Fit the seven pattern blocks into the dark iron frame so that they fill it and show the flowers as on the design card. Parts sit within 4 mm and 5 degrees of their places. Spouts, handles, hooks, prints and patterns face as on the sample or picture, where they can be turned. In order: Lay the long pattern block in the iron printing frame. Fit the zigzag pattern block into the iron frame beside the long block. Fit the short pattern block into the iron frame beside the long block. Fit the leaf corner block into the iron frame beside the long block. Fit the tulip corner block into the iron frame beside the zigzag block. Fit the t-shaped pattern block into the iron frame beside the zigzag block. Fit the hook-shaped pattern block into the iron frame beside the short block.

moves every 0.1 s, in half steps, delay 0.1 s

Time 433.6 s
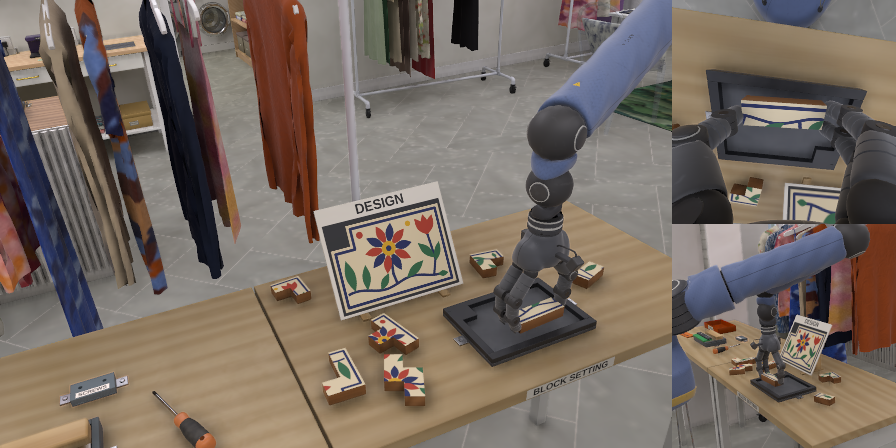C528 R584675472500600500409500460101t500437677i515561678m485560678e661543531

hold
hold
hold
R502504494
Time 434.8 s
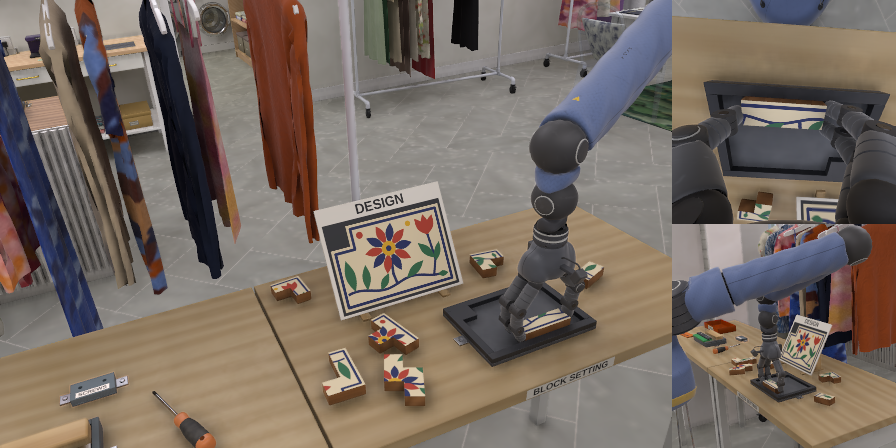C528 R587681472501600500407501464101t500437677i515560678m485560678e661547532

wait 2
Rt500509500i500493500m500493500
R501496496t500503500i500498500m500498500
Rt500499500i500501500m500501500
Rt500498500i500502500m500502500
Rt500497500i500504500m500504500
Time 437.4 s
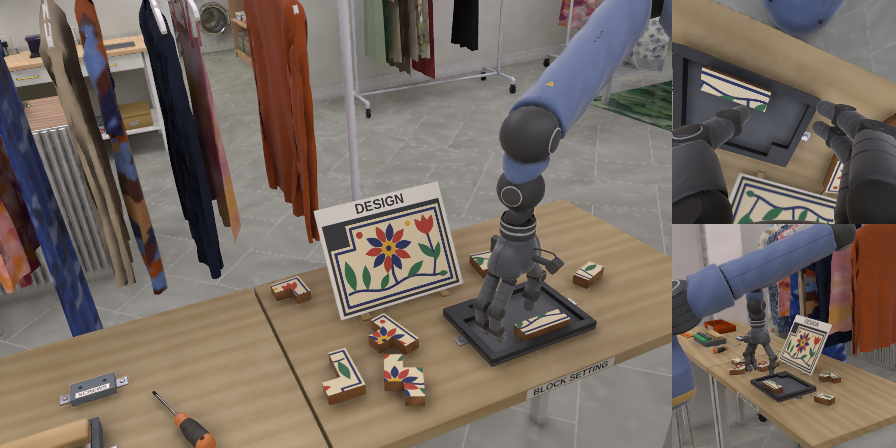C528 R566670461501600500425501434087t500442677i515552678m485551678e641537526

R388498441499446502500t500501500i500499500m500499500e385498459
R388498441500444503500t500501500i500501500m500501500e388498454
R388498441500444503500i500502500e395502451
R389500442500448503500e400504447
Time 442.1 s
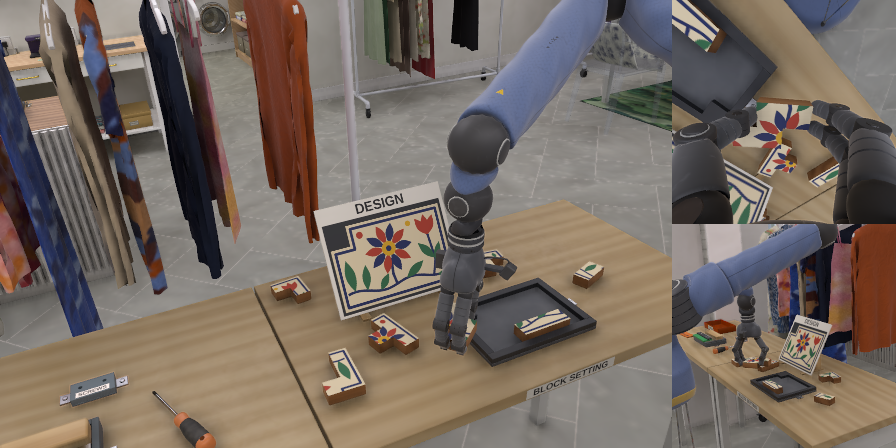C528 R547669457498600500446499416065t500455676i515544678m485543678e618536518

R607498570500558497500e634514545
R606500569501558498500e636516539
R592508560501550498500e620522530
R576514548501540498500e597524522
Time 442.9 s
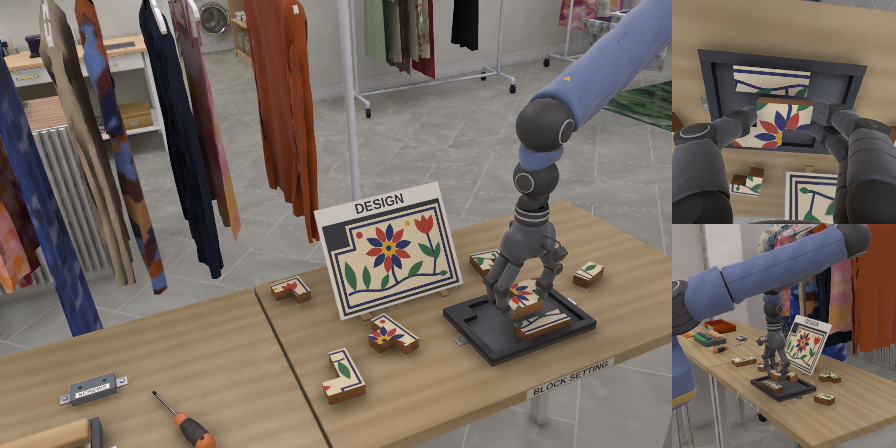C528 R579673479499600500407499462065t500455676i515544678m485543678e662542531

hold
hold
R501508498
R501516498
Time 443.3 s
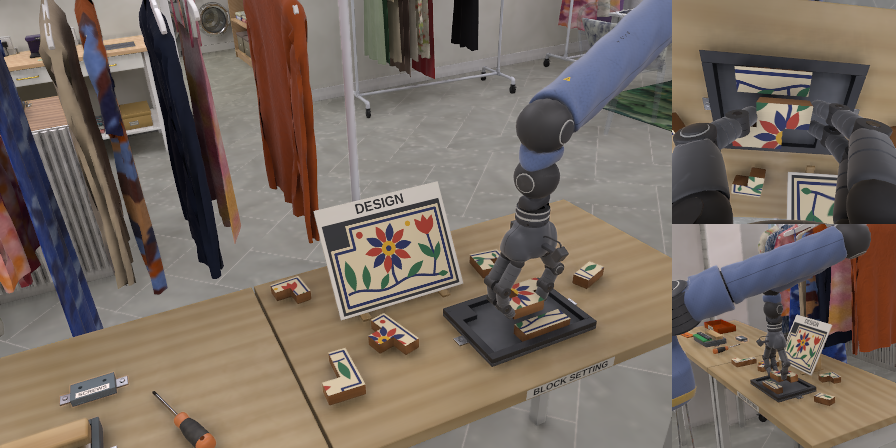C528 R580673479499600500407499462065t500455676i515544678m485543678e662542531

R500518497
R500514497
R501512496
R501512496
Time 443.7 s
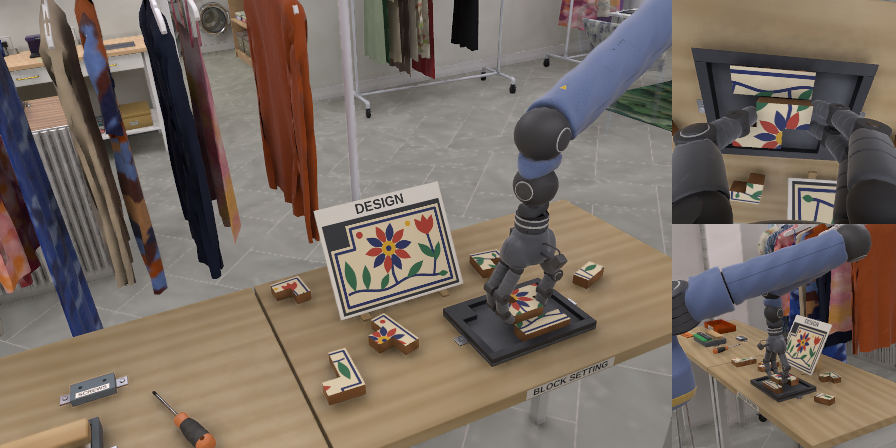C528 R580677479500600500407500462065t500455676i515544678m485543678e661545531

R500512497502500501500
R500512497
R501510496
R501506496
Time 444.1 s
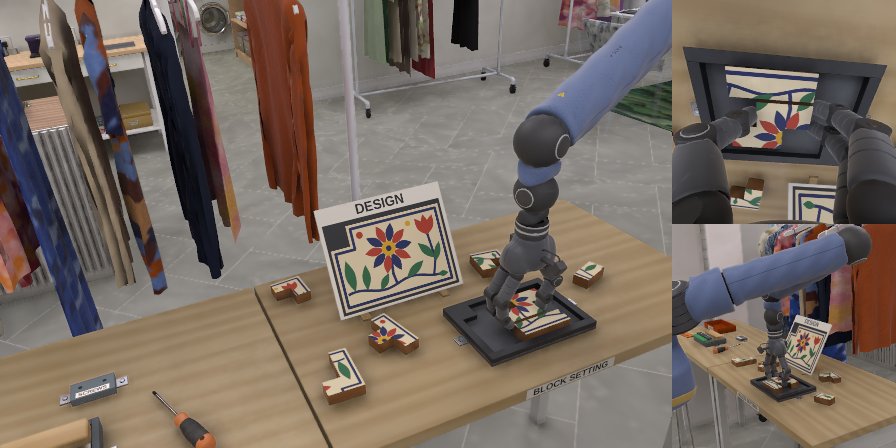C528 R580680479499600501407499462065t500455676i515544678m485543678e660547532

R500500497
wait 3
Rt500506499i500495499m500495499
Rt500501500i500499500m500499500
Rt500498500i500502500m500502500
Rt500497500i500503500m500503500
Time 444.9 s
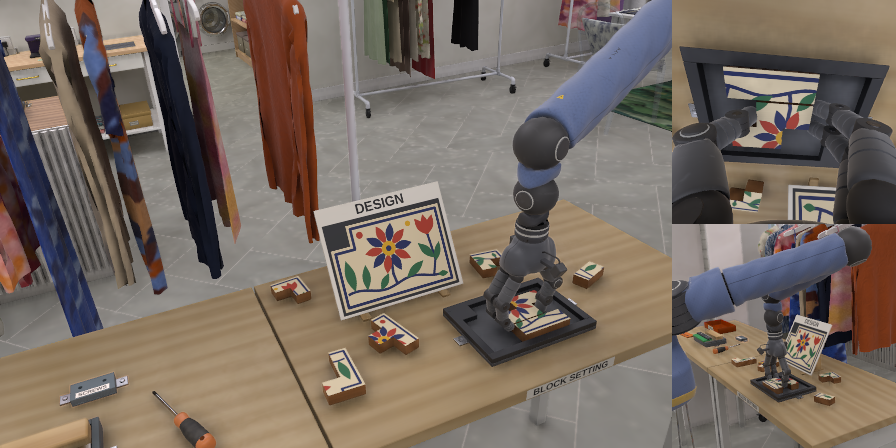C528 R580681479499600501407499462067t500454676i515544678m485544678e660548532

Rt500496500i500504500m500504500
Rt500496500i500504500m500505500
hold
Rm500502500
hold
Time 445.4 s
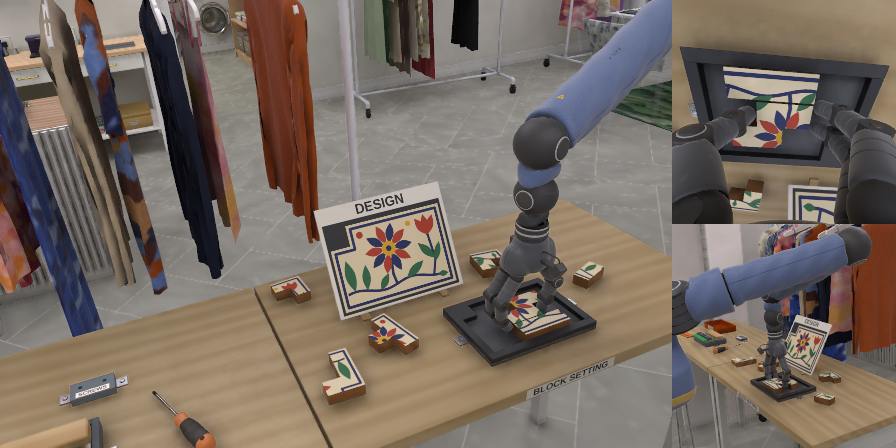C528 R580681479499600501407499462077t500450676i515549678m485549678e660548532

hold
R500484497t500497500i500503500m500503500e507488497
R500468497
R504452501
R513446506500498500500
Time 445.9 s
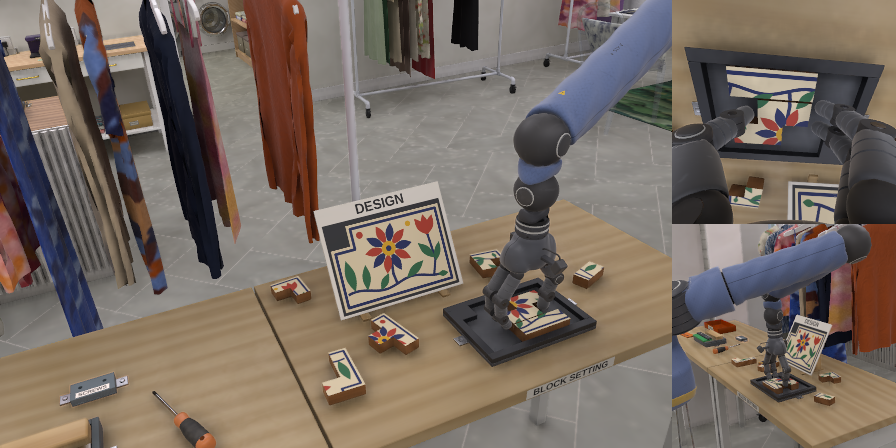C528 R580678479499600501407499462081t500447676i515551678m485551678e661545532

R530458521500494500500
R548478536500490497500e578496501
R571494552500486497500e607506501
R585498564500484500500e632518497
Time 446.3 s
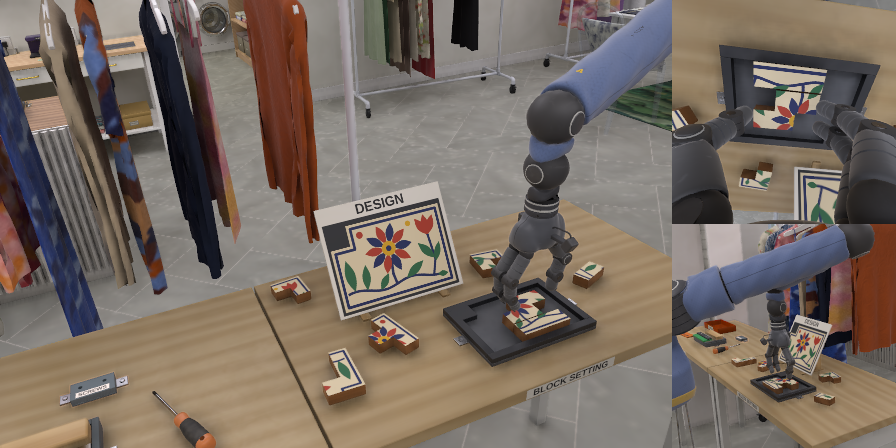C528 R586670483499600500409499458082t500447676i515552678m485552678e672542531

R597498570500482500500e646526490
R599496574501480498500e644530483
R599498574501480498500e639534475
R594500571501480498500
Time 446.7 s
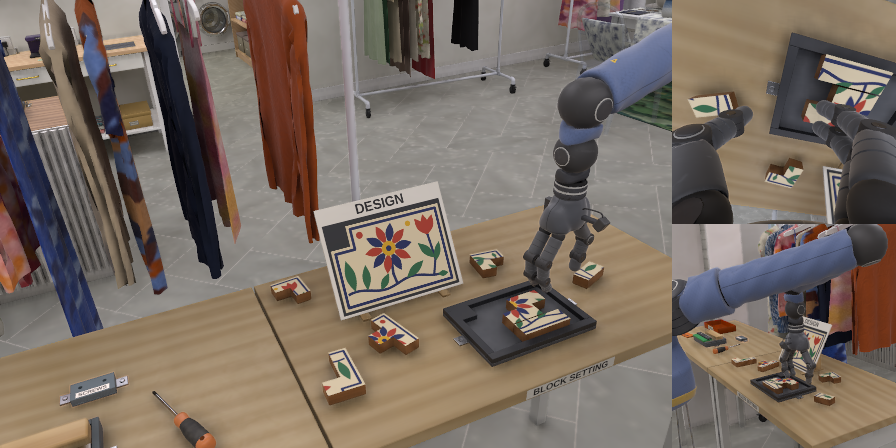C528 R605670498499600500415499447083t500447676i515552678m485552678e701546529

R586508562502482497500
R568514553502486497500
R548514536501490498500
R529510521e534516487
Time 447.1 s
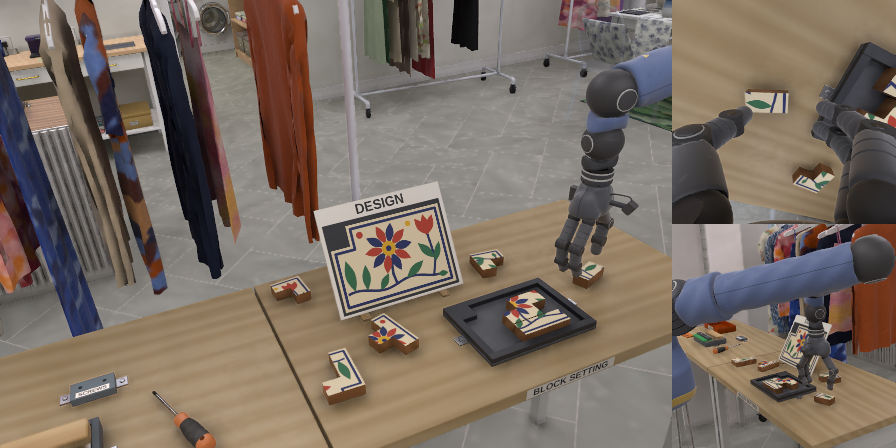C528 R623672512499600499423499436083t500447676i515552678m485552678e725554523

R513504509
hold
R500496497501500498500
hold
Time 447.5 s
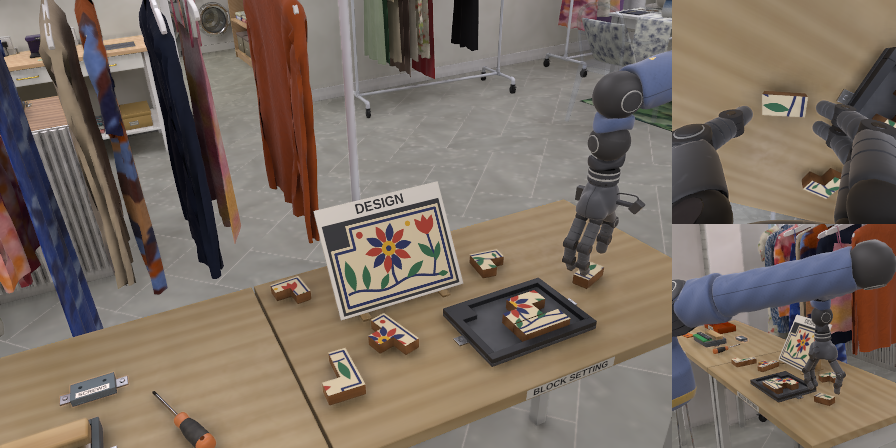C528 R627674515499600500424499434083t500447676i515552678m485552678e729556521

R500500497
R501512496
R502524494
R499530494
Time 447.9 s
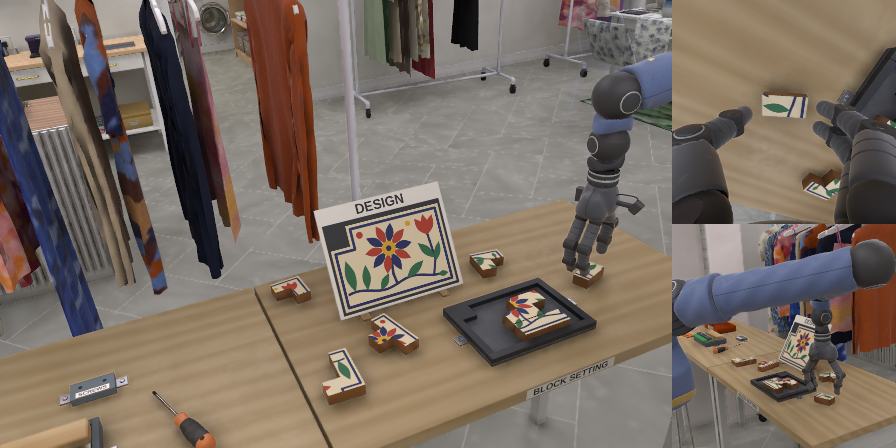C528 R627675515500600500425500434083t500447676i515552678m485552678e729556522

R498530496
R500524497
R502514497
R500504497502498501500
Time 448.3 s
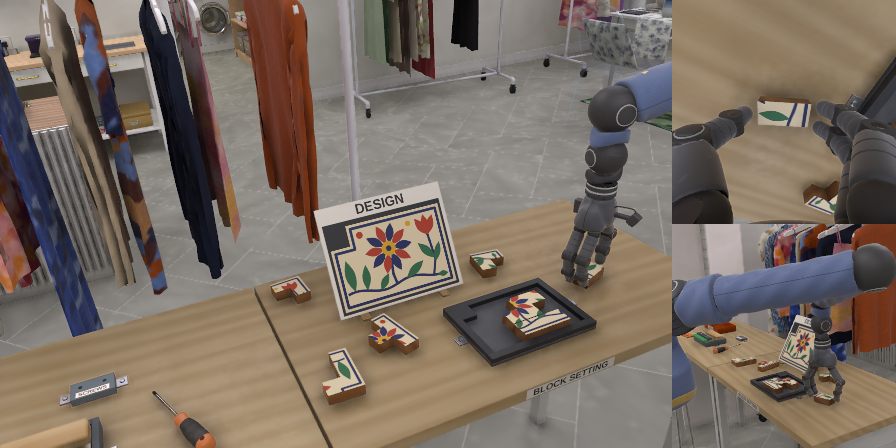C528 R627682515500600500425500434083t500447676i515552678m485552678e727559523

hold
hold
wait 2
Rt500504500i500496500m500496500
Rt500505500i500495500m500495500
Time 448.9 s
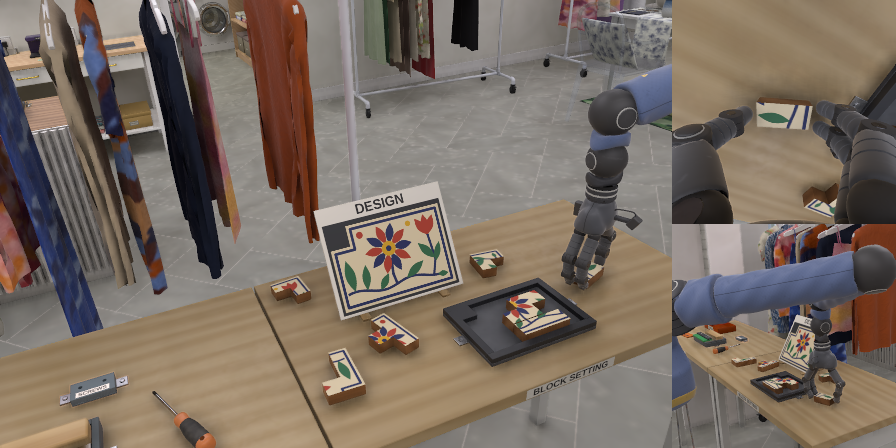C528 R627683515500600500425500434082t500447676i515552678m485552678e727559523

Rt500505500i500495500m500495500
Rt500505500i500495500m500495500
Rt500505500i500495500m500495500
Rt500505500i500495500m500495500
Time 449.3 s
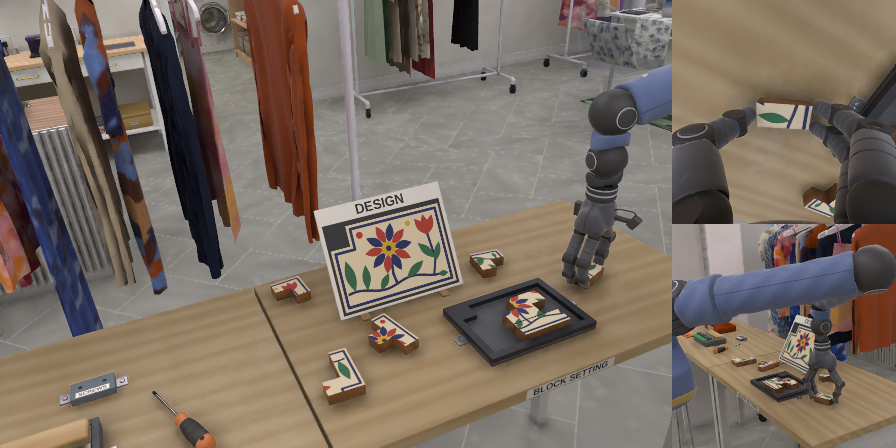C528 R627683515500600500425500434071t500452676i515546678m485546678e727559523

Rt500505500i500495500m500495500
Rt500502500i500499500m500499500
Rt500506499i500496499m500496499
Rt500510498i500493499m500493499
Rt500512498i500491499m500492499
Rt500512498i500491499m500491499
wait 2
R500482497i500491499
R500466497
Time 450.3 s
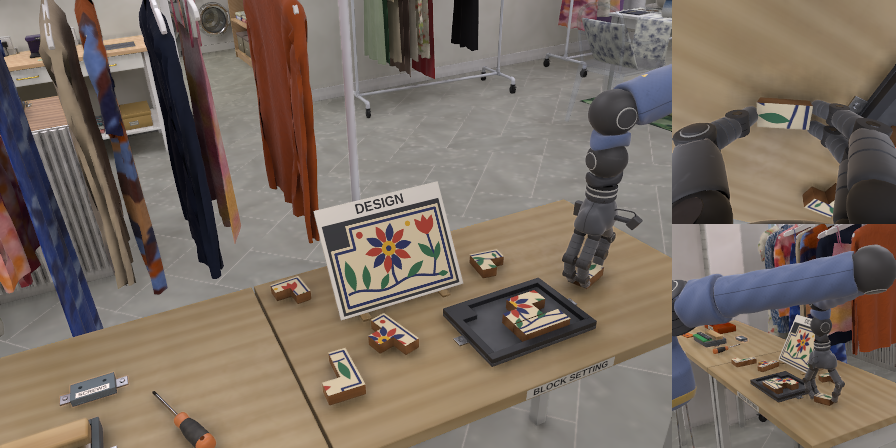C528 R627683515500600500425500434065t500455676i515544678m485543678e727559523

R498444496e511480491
R496434492501498498500e510476492
R483444483500490500500e492472497
R466466472498480499500e467476509
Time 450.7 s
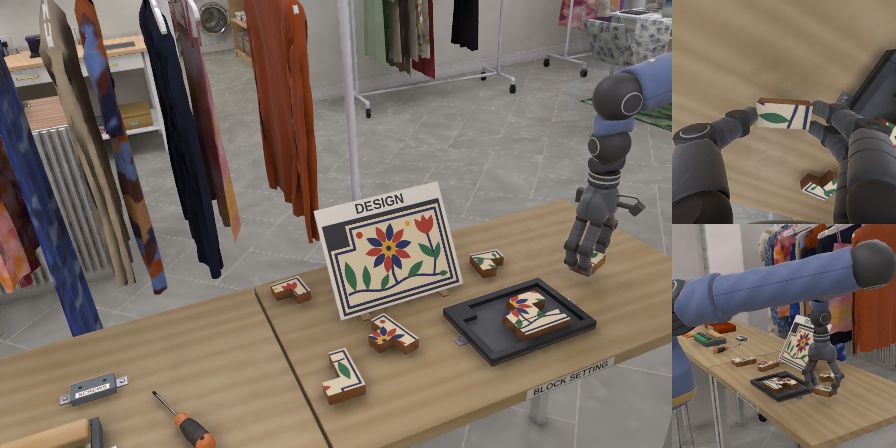C528 R626673514499600501426500433065t500455676i515544678m485543678e729556522

R444484458500468500500e436472519
R429494445501458498500
R418498433500452500500
R411498428500448500500e387474526
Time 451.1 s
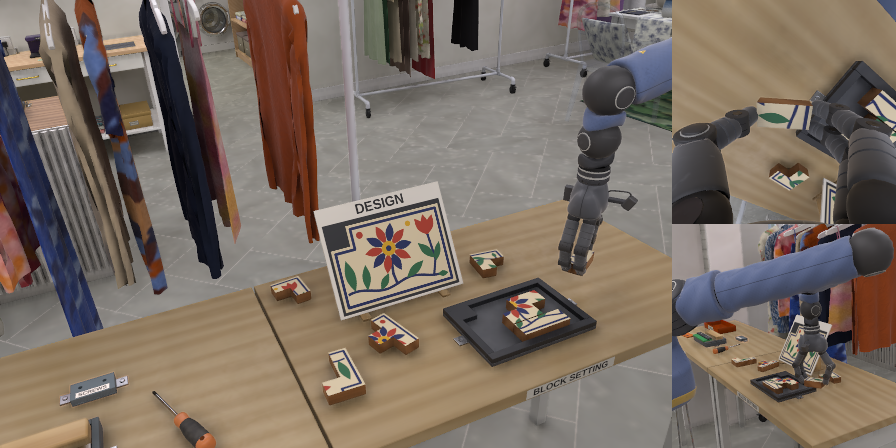C528 R616669507500600501442500419065t500455676i515544678m485543678e715548525

R412498426500446500500e381470520
R410496427499446502500e379472513
R410496427497446500500e379480508
R408496429499446502500e380484504
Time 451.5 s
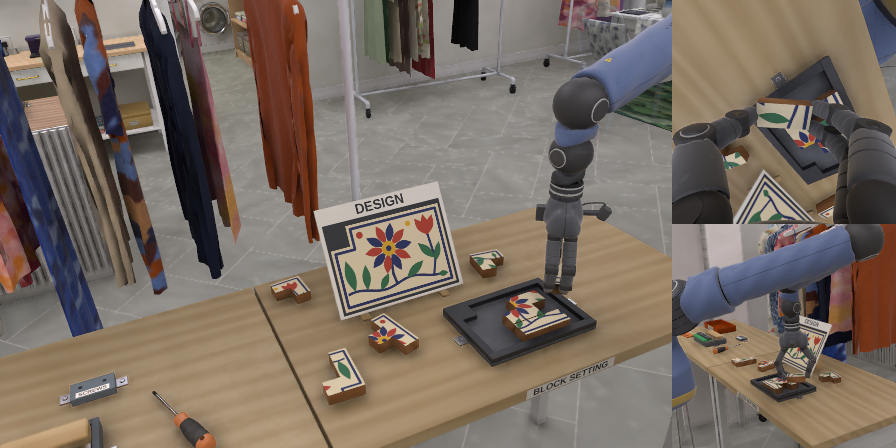C528 R597669492500600501477501403065t500455676i515544678m485543678e688541530

R411500428499446502500e380488497
R413500429499448502500e384492492
R423508439499454502500e398498489
R436514448499462502500
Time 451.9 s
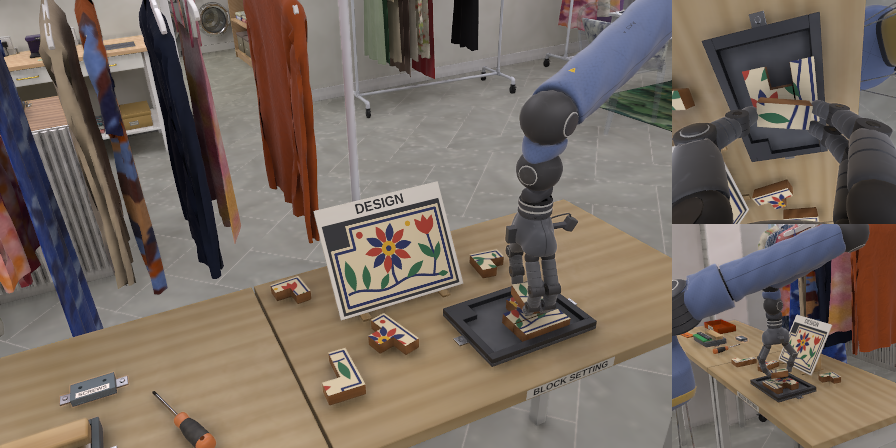C528 R579669477500600501516500401065t500455676i515544678m485543678e660537529

R456516465499474502500
R474510477499484502500
R489504488
hold
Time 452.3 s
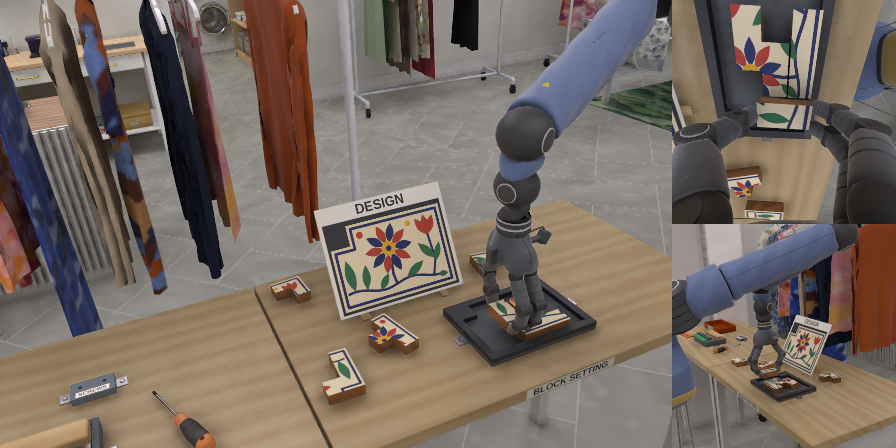C528 R568673469500600500536500407065t500455676i515544678m485543678e645538527

R500498497
hold
hold
R500506497
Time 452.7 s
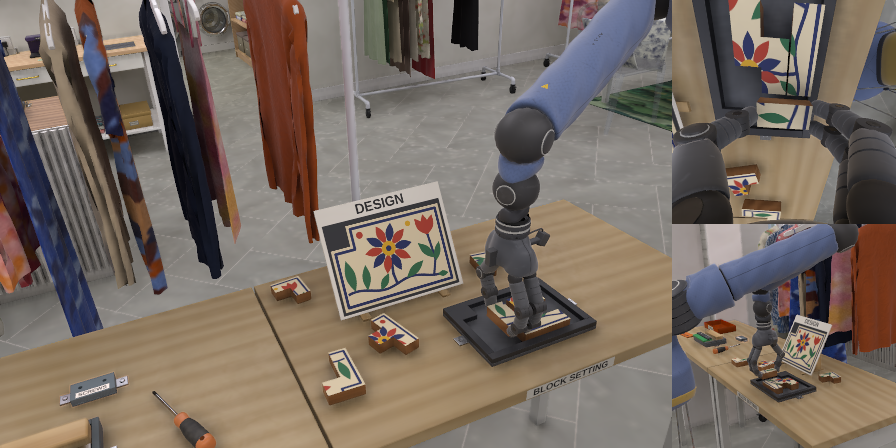C528 R568673469500600500537500407065t500455676i515544678m485543678e644538527

R501514496
R501518496
R502514497
R501512498
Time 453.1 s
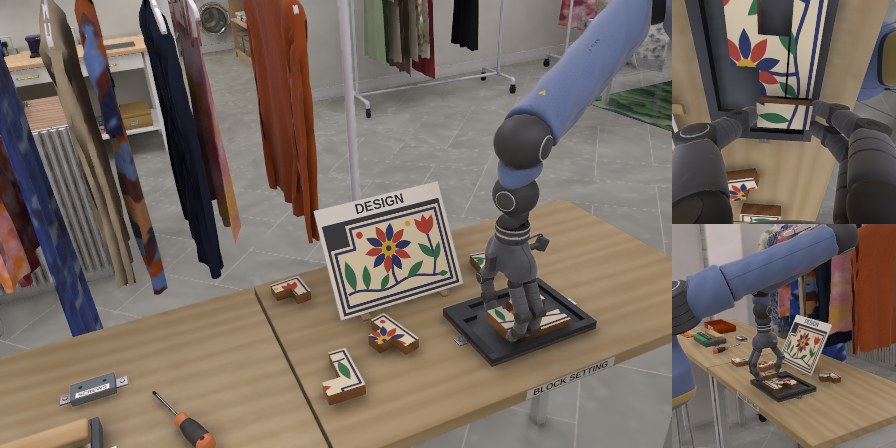C528 R568676469500600500537500407065t500455676i515544678m485543678e644540528

R500512497
R501512496
R502510494
R502508494
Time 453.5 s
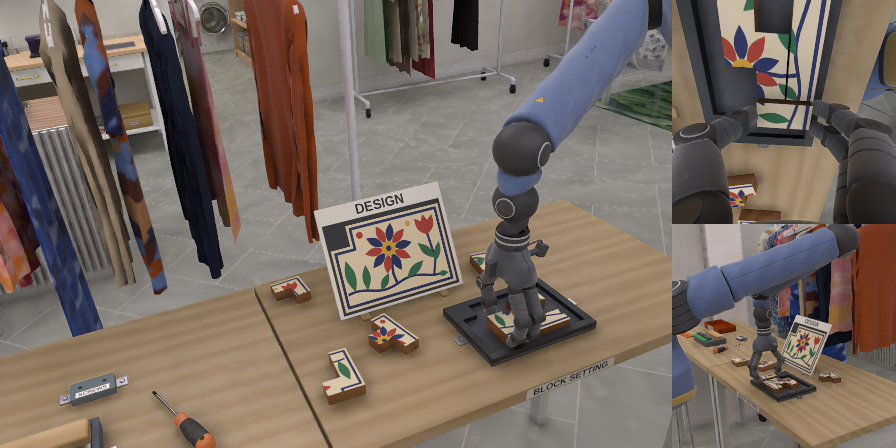C528 R568679469500600500537500407065t500455676i515544678m485543678e643543528

R502504494
hold
hold
Rt500506500i500496500m500496500
Rt500501500i500501500m500500501
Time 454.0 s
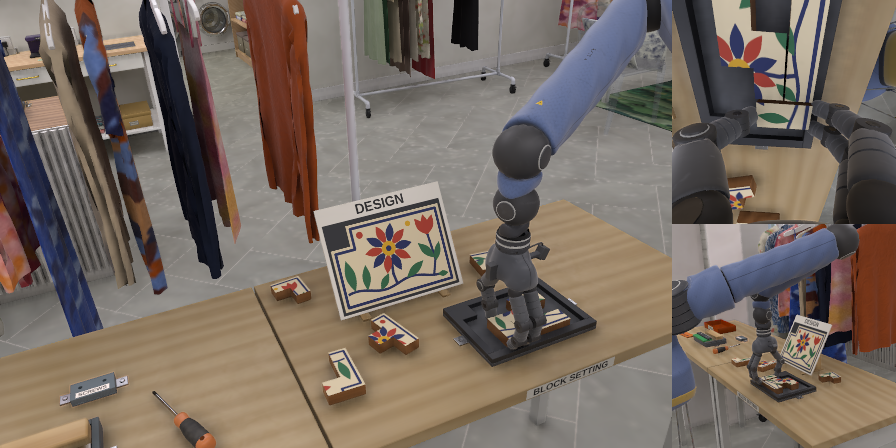C528 R568680468500600499537500407065t500455676i515543678m485543678e642544528

Rt500499500i500502500m500502500
Rt500498500i500503500m500503500
Rt500497500i500504500m500505500
Rt500496500i500505500m500506500
Ri500505500m500506500
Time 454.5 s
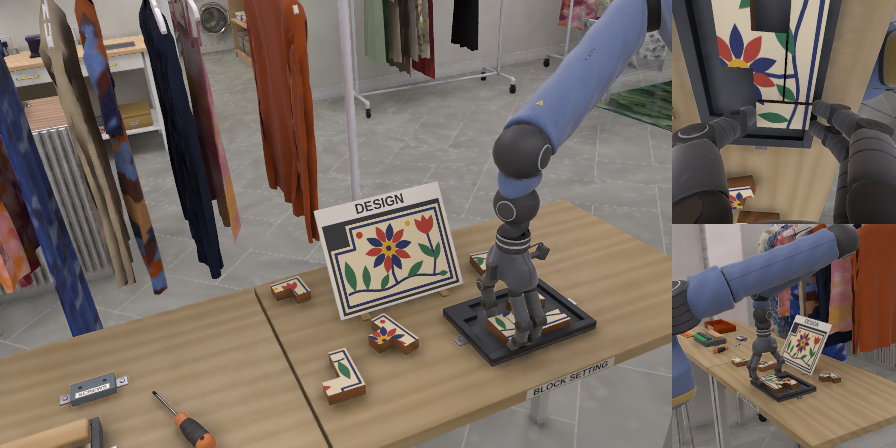C528 R568680468500600499537500407070t500452677i515545678m485545678e642544528

Ri500505500m500506500
hold
Ri500501500m500501500
Ri500499500m500499500
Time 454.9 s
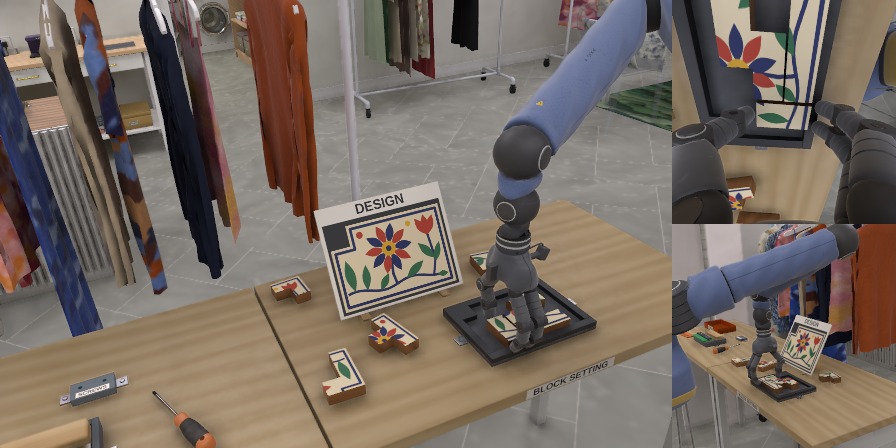C528 R568680468500600500537500407079t500449677i515551678m485551678e642544528

Rm500498500
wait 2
R500484497t500497500i500502500m500502500
R500468497500498500500e511478495
R503452502502496501500t500498500e522466493
R508446510500490500500e535466495
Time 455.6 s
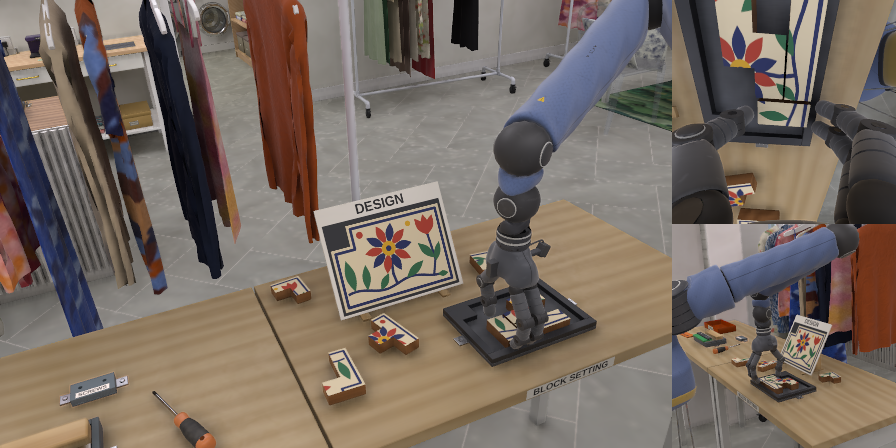C528 R568678468499600500537500407081t500447677i515551678m485551678e643542528

R519460528500480500500
R529480549500466500500
R538494575501452498500
R539498598501440498500e595502510
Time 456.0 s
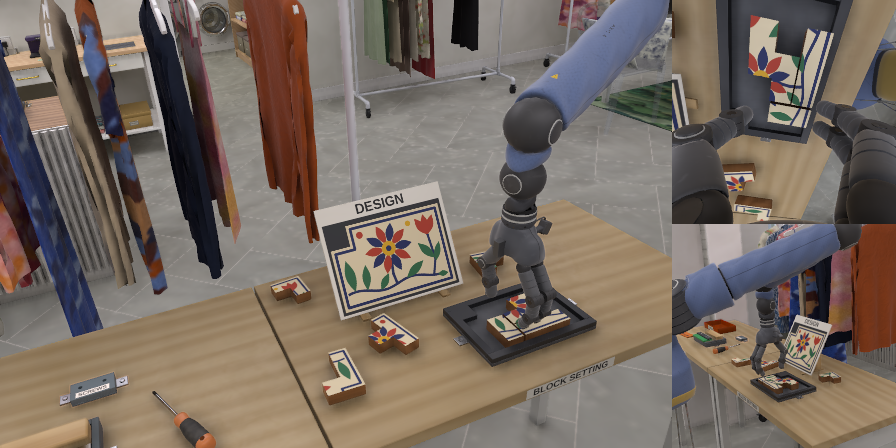C528 R572670474499600500550500414082t500447677i515552678m485552678e653537528

R531498609500434500500e587504505
R524496612501434498500e575504504
R511496613503434500500e555504502
R504498613503432500500e539502500
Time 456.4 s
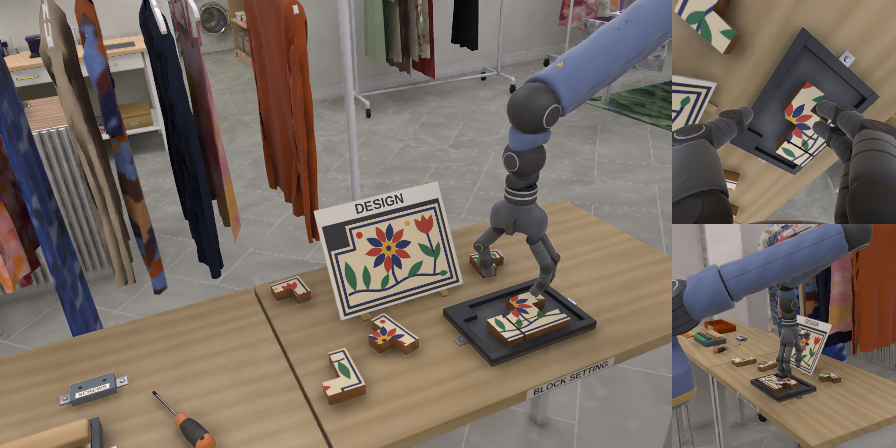C528 R579670497499600499583500445082t500447677i515552678m485552678e671537529

R496498614503432500500e520500499
R489498617503432500500
R485504605503438500500e501524508
R487512588503448500500e498540513
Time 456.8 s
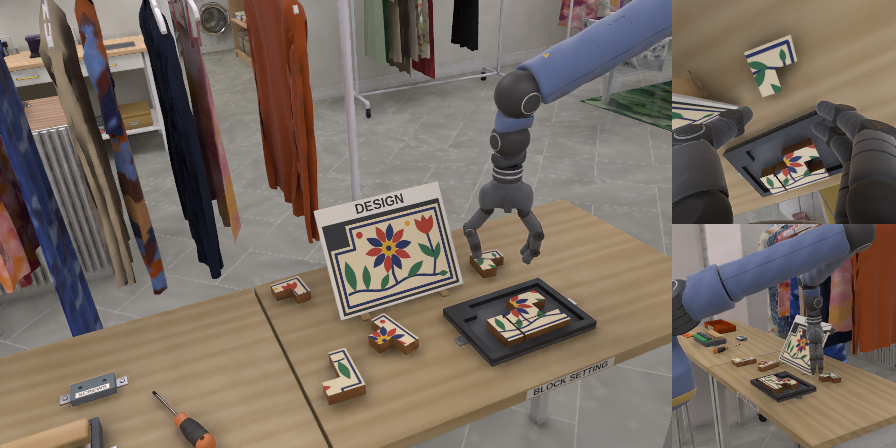C528 R579670521500600499600500491082t500447677i515552678m485552678e676537529

R488516562502462501500e498544513
R491512538502476501500e499544512
R494504515503488500500e503534510
Re497518505
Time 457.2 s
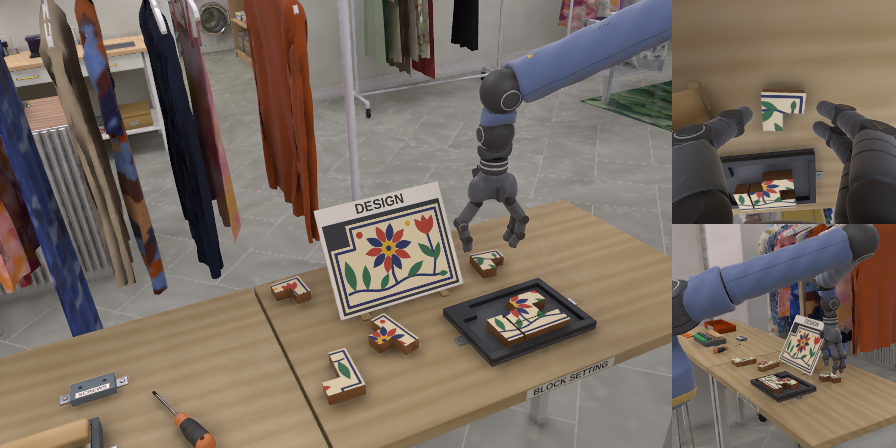C528 R576673536500600499598500520082t500447677i515552678m485552678e676544532

hold
hold
hold
R500498497
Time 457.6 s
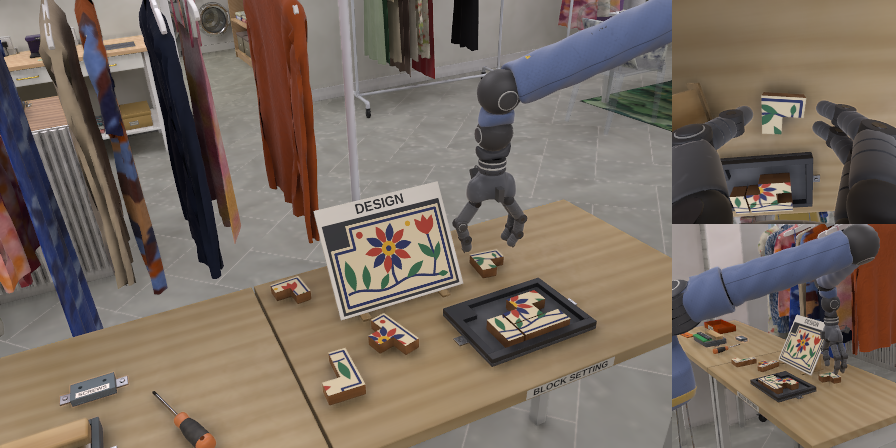C528 R576673537500600500598500522082t500447677i515552678m485552678e676546532

R500504497
R500516497
R497528498499498502500
R497532498
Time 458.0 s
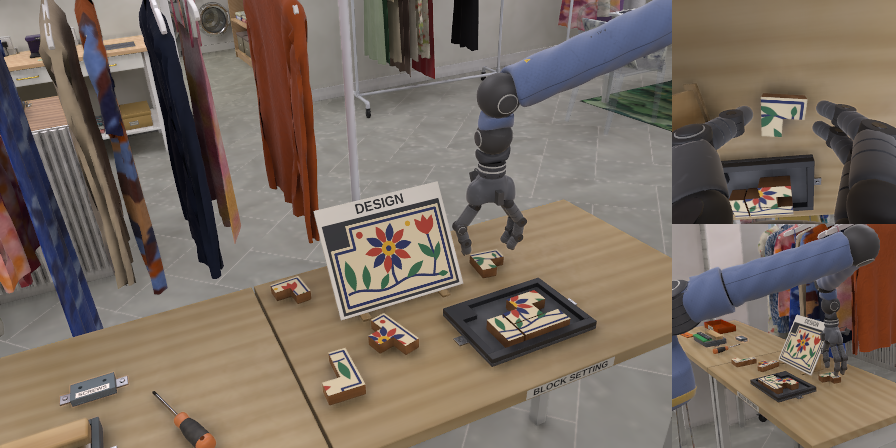C528 R576676537500600500598500522082t500447677i515552678m485552678e676547532

R500530497
R500520497
R500510497
hold
